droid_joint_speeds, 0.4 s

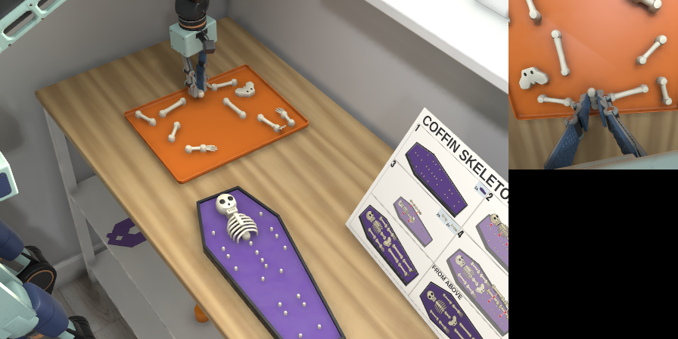R joints 4 59 22 78 -27 47 -73, 615 101 848, 1 0 -100, -99 -16 -1, 16. Torso joints 411. Base. Camera -65 -1081 1930, 41 57 -71, 81 -58 1

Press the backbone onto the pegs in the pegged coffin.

[0.44, -0.31, 0.08, 0.43, -0.01, -0.09, -0.14, 1.00, 0.000, 0.000, 0.000, 0.000]
